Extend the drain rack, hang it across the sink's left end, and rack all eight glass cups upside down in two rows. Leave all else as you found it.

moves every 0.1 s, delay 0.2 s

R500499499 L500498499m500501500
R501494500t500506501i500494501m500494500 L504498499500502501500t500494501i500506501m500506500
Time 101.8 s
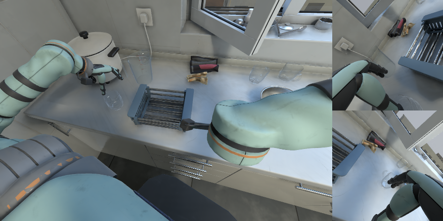C554 R528588292500600500552500586080t513490603i518589604m503590605e583513260 L434593349500600500448500415081t513510603i518411604m503410605e373567278 E532548

R502487501t500511501i500489501m500488500 L511497499501504502500t500489501i500511501m500512500
R504475504t500511501i500487501m500488500 L523496499501508503500t500488501i500513501m500512500
R507462508t500505500i500496500m500495500 L534494500501513505500t500495500i500504500m500505500
R508454510t500504500i500496500m500495500 L541494500502516506500t500496500i500504500m500504500
R508450511t500504500i500498500m500498500 L545494500502517507500t500495500m500502500
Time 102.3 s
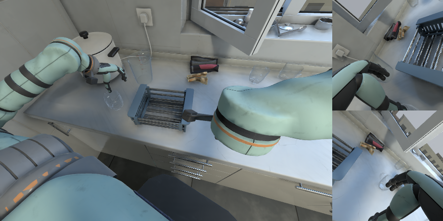C554 R529580294500600500552500585064t513500605i518577606m503578605e584510257 L441592349496600501440498420064t513499605i518423606m503422605e374564282 E532548

R508452511t501516500i500490500m500494500 L542494500502516507500t500483500i500510500m500506500
R507457509t500504500i500499500m500499500 L537494500502514505500t500497500i500501500m500501500e520461530
R506461507t500498500 L534495499502514504500t500503500e523461526
R505466507 L529494500502512504500m500499500e521480524
R505469506 L527494501501510504500
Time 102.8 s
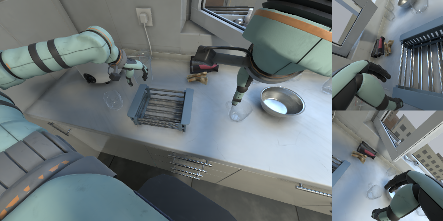C554 R533555300500600499552500586050t513510605i518572606m503574605e586498247 L463590350485599507420492440050t513490605i518428606m504426605e382544301 E532548

R504471506 L528495500501511504500
R504474506 L533495500501513504500i500499500
R504479504 L540494500502515505500
R503485501 L545493499502517507500
R502493499 L547493499503518507500
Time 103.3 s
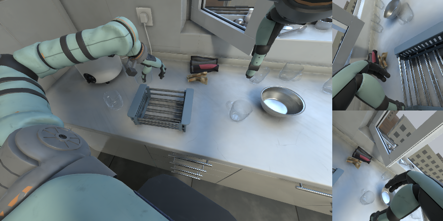C554 R535540304500600500552500586057t513505605i518574606m503575605e585493241 L479588351478597513410485459057t513495605i518426606m503425605e395549316 E532548

L546493499503518507500
L545493500502518507500
L545493500502518507500
L544494499502517507500
L545494499502517506500
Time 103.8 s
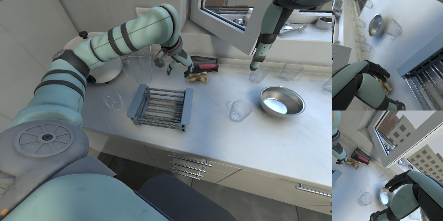C554 R536537305500600500552500585057t513505605i518574606m503575605e584491240 L503585352471592525404472491058t513496605i518425606m503425605e421557332 E532548

L545494500503518506500e553503505
L543494500503518506500e552502501
L541494499502516506500
L534495499502513505500
L524496499502510503500
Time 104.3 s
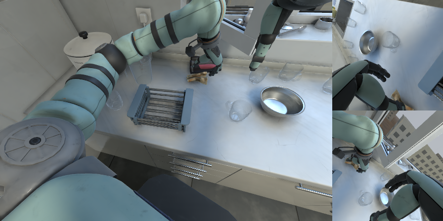C554 R535538305500600500552500585057t513505605i518574606m503575605e584491240 L527583353469587539411459521058t513496605i518425606m503425605e450557336 E532548

L513497499501506502500
hold
hold
hold
hold
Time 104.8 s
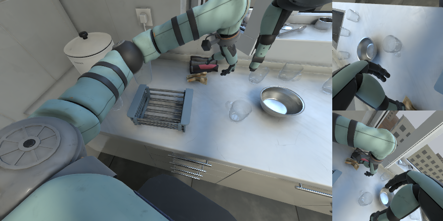C554 R535538305500600500552500585057t513505605i518574606m503575605e584491240 L537582353470585544417454531058t513496605i518425606m503425605e463555335 E532548

L500499499
hold
R500497498 L500498498
R500497497 L500497498
hold
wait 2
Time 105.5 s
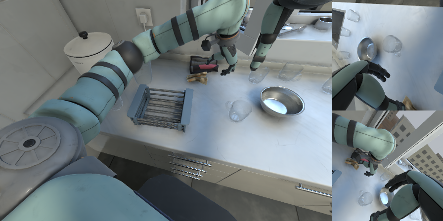C554 R535537304500600500552500585057t513505605i518574606m503575605e584491240 L537582353470585544417454531058t513496605i518425606m503425605e463555335 E532548

hold
R498500499499500502500
R495503497498500504500
R491506496497499507500
R487508495495499510500e504506504
R484510493493499513500e503505503
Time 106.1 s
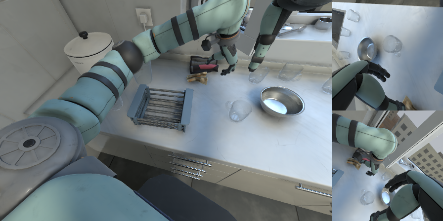C554 R534538304497600498552503585057t513505605i518574606m503575605e585492241 L537582353470585544416454531058t513496605i518425606m503425605e463555335 E532548

R480511491492500517500e504507504
R475510490490501520500e505509505
R471508489488502524500e506510506
R468505488487504527500e507512507
R465499487486506530500e507513507
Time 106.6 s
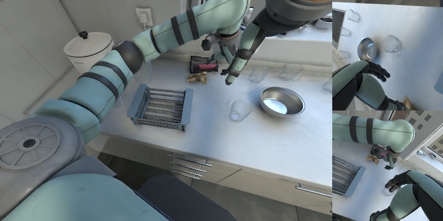C554 R524544300470594485547528584057t513505605i518574606m503575605e586495243 L537582353470585544416454531058t513496605i518425606m503425605e463555335 E532548

R462494488483508533500e508515507
R462486490481511536500e509516507
R464478495478514539500e510518507
R468470501475517540500e509518507
R474464509472521541500e510520507
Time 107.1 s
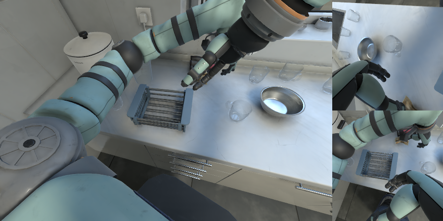C554 R502542294422555470527573563057t513505605i518574606m503575605e589501246 L537582353470585544416454531058t513496605i518425606m503425605e463555335 E532548

R482460519469525542500e510521507
R493461529466527542500e510523507
R505465539462529541500e510523506
R517471548458532541500e510525506
R529481555454535541500e510526505
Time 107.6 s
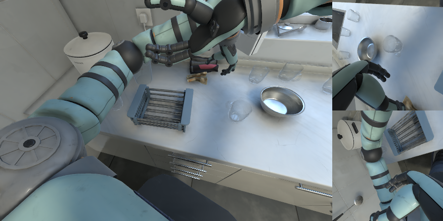C554 R490521303403474501474596513057t513504605i518574606m503575605e594511250 L537582353470585544416454531058t513496605i518425606m503425605e463555335 E532548

R540494556451537541500
R546503549452537539500
R547506534458535536500
R546504520466533533500e508517499
R546500509473532532500e507514498
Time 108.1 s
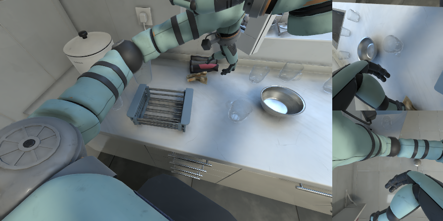C555 R508513334466460585412546486057t513504605i518574606m503575605e598522251 L537582353470585544416454531058t513496605i518425606m503425605e463555335 E532548

R548498502478532532500
R552502498481533531500
R558513497480534528500e506514498
R563531496476534523500e506517498
R565552494468532517500e506519498
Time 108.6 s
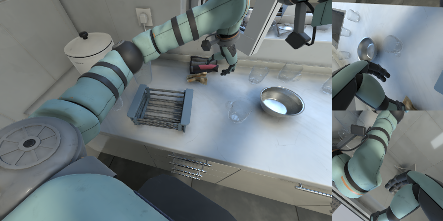C554 R537517340533509594406490534057t513504605i518574606m503575605e602530250 L537582353470585544416454531058t513496605i518425606m503425605e463555335 E532548

R558565490462525510500e505518498
R547568485460516505500e504517499
R535562480462508504500e503515499
R526555477464503505500e502514499
R520546475468499505500e501512500
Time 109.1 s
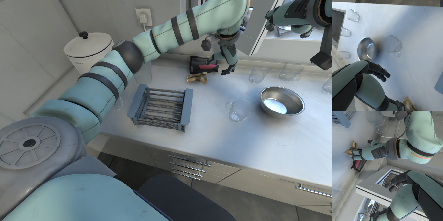C554 R569547335562565544437506578057t513504605i518574606m503575605e605539249 L537582353470585544416454531058t513496605i518425606m503425605e463555335 E532548

R514539474471497506500e501511500
R510531476475496507500e500510501
R508524479479496507500e500509500
R505519481483496507500e500508500
R503514484486496506500e500507500
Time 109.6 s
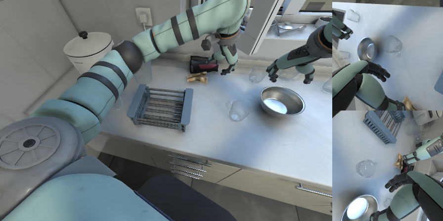C554 R579573321554584501433542562057t513504605i518574606m503575605e607545247 L537582353470585544417454531058t513496605i518425606m503425605e463555335 E532548

R502509488490497505500
R501506491493497504500
R500503494496498503500
hold
hold
